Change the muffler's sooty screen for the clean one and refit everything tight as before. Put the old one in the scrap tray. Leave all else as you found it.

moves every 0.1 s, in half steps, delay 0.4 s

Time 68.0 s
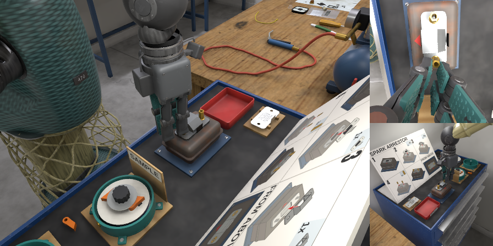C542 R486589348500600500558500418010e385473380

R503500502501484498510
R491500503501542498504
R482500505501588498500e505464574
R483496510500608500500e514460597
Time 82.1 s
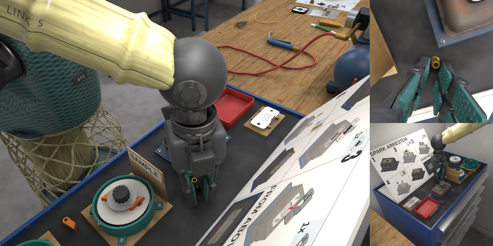C542 R497605326500600500597500524016e388497336

R504436519500522500500e491474530
R508426537500546500500e499460555
R514430558500570500500e511448583
R519442571500586500500e524444604
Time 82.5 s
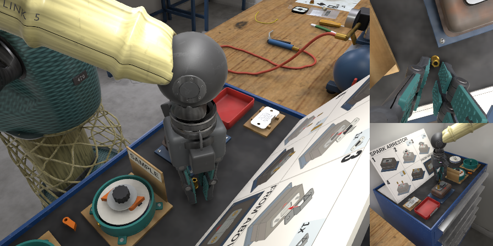C542 R497602326500600500597500524017e387496336

R518466576500594500500e532450612
R518488576502596501500e540460615
R518498576502596501500e542468616
R520498574500594500500e541474618
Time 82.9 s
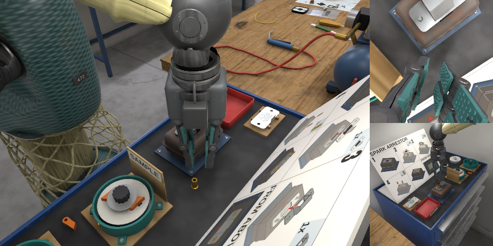C542 R499587335501600500599499484019e387488348

R515498566500584500500e535480609
R512500557500572500500e529488592
R509502540500552500500
R506502526501534498500
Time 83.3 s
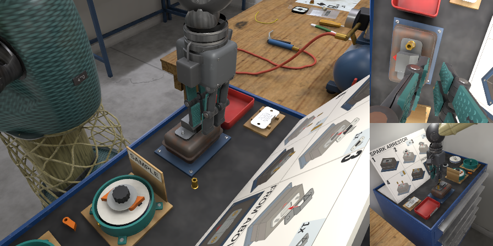C542 R503585351500600500564500423019e394479373

R504502512501516498500
hold
hold
R500498500500500500500
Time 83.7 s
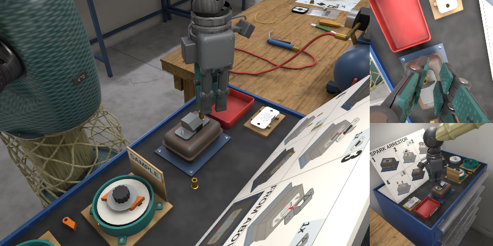C542 R505585362500600499520499402019e401476394

R499498502500498500500
R499500504500480500500
R498500506500462500500
R495500507500448500500
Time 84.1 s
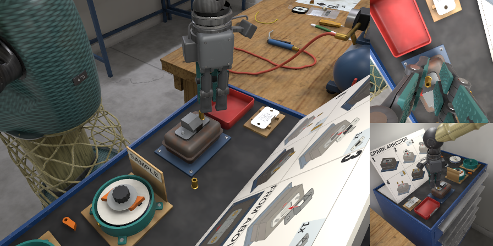C542 R506585363500600500516500401019e401476396

R494500508500440500500e481502446
R495500507500452500500e484504453
R498502503500468500500e492504470
R499512504500484500500
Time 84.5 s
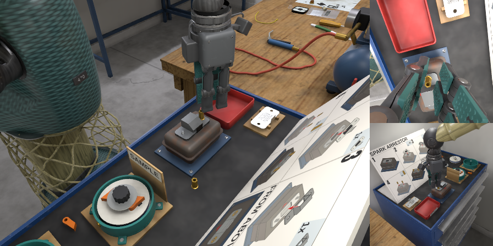C542 R505585364500600500540500408019e399476391

R501520503
R500522500
R500516500
hold
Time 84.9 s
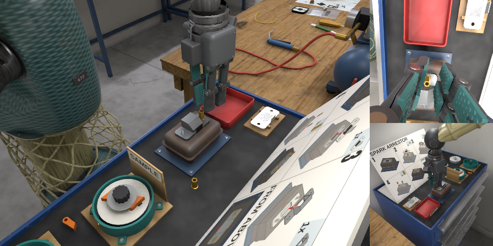C542 R504586365501600500563499422019e397476384

R499500502500500500481
hold
hold
hold
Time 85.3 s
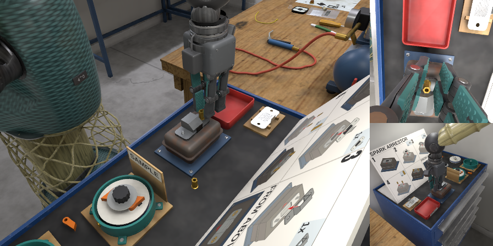C542 R504590365500600500563500422019e398477384

R500500500500498500500
R499500502500486500500
R498500503500472500500e490504472
R497500505500464500500
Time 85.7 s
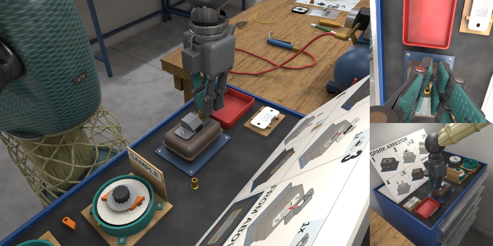C542 R504590366500600500563500422010e398477384

R495500504500462500500
R495500504500462500500
R495500504500464500500e488508465
R495500504500464500500
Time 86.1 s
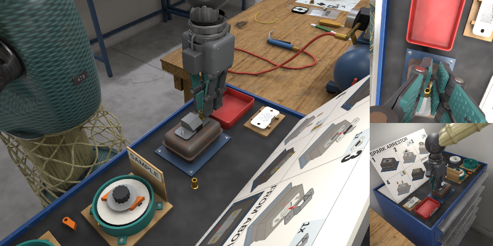C542 R504590366500600500573500432010e397477381

R495500504500466500500
R496500502500478500500
R500500500500500500510
R508500496500546500504e515494535
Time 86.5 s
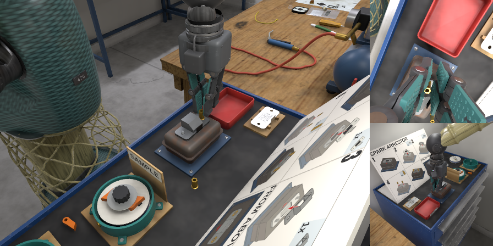C542 R503590367500600500590500457010e394479373

R515500493502590501500e529488571
R517500490502610501500e537486591
R513500485500612500500e538490594
R508498481500612500500e537496591
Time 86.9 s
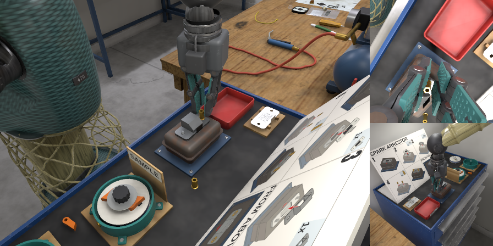C542 R503590367500600500588499453020e395479374

R502498482500596500486e532500578
R499498497498518499500e506500516
R497498512498434499500
R493500517498394499500e465502417
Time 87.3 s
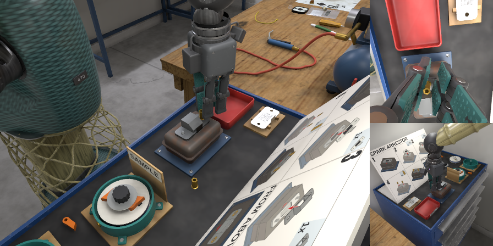C542 R505590364500600500534500406014e401477388

R489500516500386500500e462506404
R485500514500386500500e463512399
R483500510502394501500e464518405
R489500505502434501500e478516436
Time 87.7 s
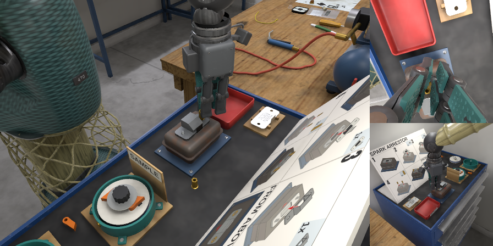C542 R505590365500600499548499412009e400477388

R496500502502478501500
R498500499
hold
R501500498500508500510
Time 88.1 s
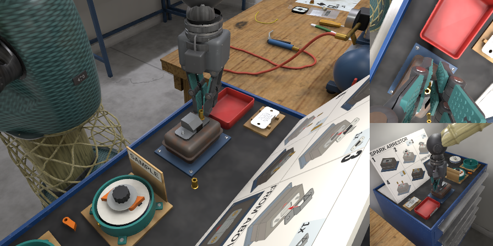C542 R502590367501600499593499462009e394479373

R508500496500548500505
R514500490502590501500e529486574
R517498490500608500500e536488585
R513500485500612500500e537490591
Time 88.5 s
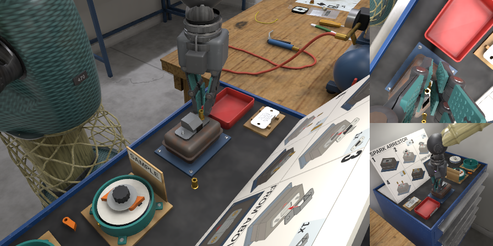C542 R502590367500600500594500466009e393480370

R508498481500612500500e537496591
R504498483500598500486e532500578
R501498498500518500500e505500518
R498500511498434499500e478498451
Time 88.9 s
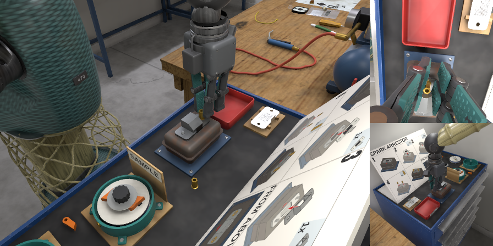C542 R505590365500600500554500416014e399477383

R493500517498394499500e465500417
R489500516500386500500e461506405
R484500516500384500500e460512400
R483500510502392501500e463518402
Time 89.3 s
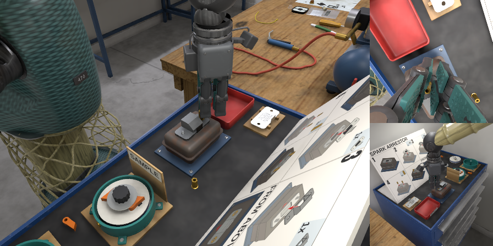C542 R505590364500600500528500404009e402477393

R489500505502434501500e479516435
R497500501502486501510e495506479
R506500495502544501505
R512500489502590501500
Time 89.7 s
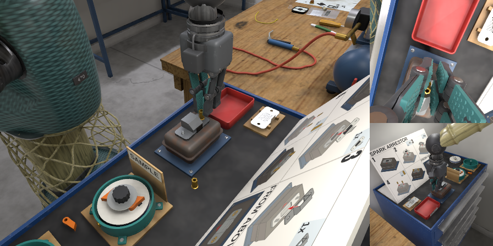C542 R503590367501600498586499449009e396478378

R518498488500610500500e535486590
R515498489500612500500e537492588
R508498481501612498500e535496590
R504498481501598498486e531500579
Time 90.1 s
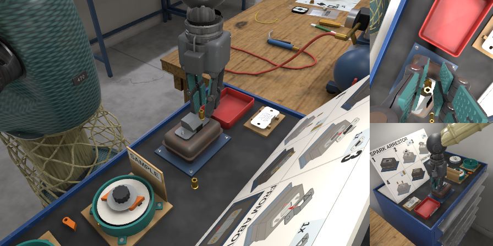C542 R503590366500600500583500445015e395479374

R501498498500518500500e506500516
R498498511497434501500
R493498517498392499500e465500417
R490498518500384500500e460506400
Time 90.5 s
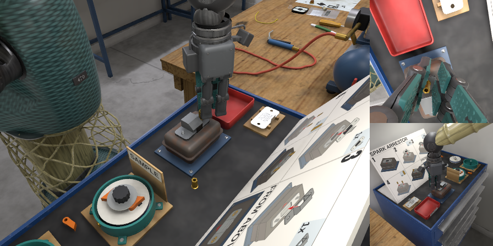C542 R505590363500600500515500401012e402477393

R487500515500384500500e461514398
R485498511502394501500e465518403
R488498506502432501500
R497498501503484499510
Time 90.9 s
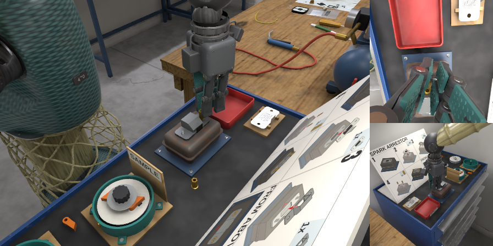C542 R504590366500600499566499425009e398477383

R507498497502544501505
R513500492502590501500e529488571
R517500490500608500500e536488585
R513500485500612500500e537492591
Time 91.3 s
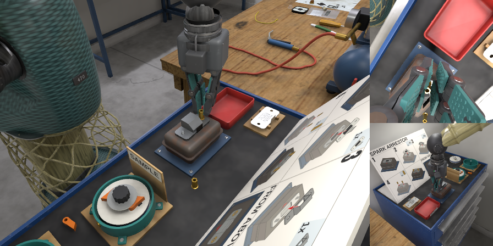C542 R502589367500600499594499465009e394479371

R508498481500612500500e538496594
R506498485500596500486e532500578
R501498498500518500500e506500516
R498500511498434499500
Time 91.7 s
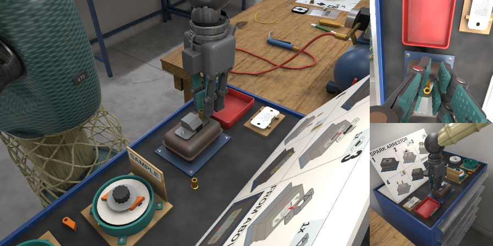C542 R505590365500600500553500415014e398477383

R493500517498394499500e465500417
R490500518500384500500e460506400
R485500514502384501500e459514397
R485500511502394501500e463518402
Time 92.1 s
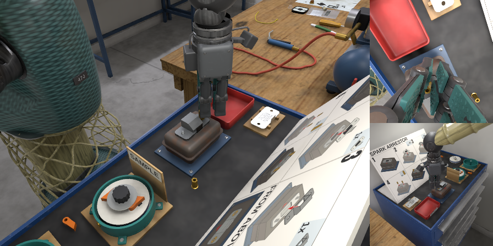C542 R505589364500600500528500404009e402477393

R489498505503434499500
R496498502503476499500
R498500499
hold
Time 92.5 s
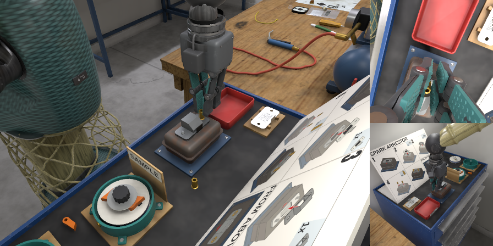C542 R503589367500600499586499448009e396478378

R501500498500508500510
R508500496500546500505
R514500490500590500500e530486576
R517498490500610500500e537488591
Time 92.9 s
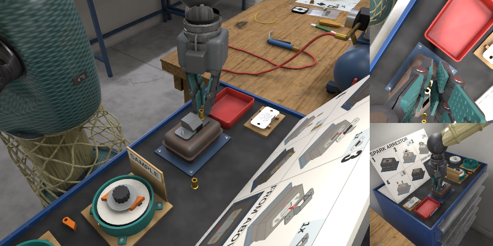C542 R502589367501600500594499466009e393479370

R513500487502612501500e539492592
R508500481500612500500e539496592
R505498482500596500486e532498578
R501498498500518500500e506500516
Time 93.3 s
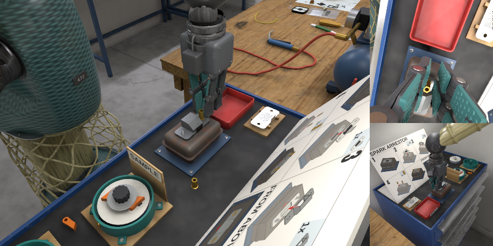C542 R504589365500600500562500421014e398477383

R498498511498434499500
R493498517498394499500e463502416
R488498518500384500500e459506401
R484498516500384500500e461512398
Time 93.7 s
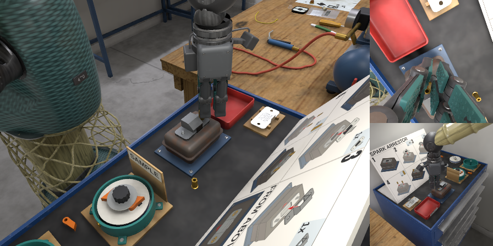C542 R506590363500600500511500401009e404477396

R485498511502394501500e465518403
R489498505502434501500e479514435
R497498501502484501510
R506498495502544501505
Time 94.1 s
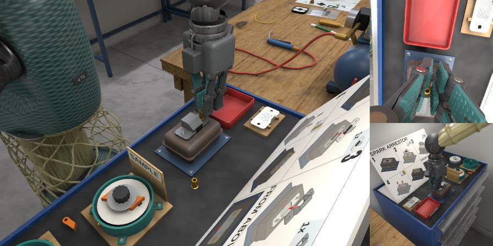C542 R504590366500600499573499432009e398477383

R514498490502590501500e528486575
R517498490500610500500e535488590
R513500487500612500500e537492591
R508500481500612500500e539496592
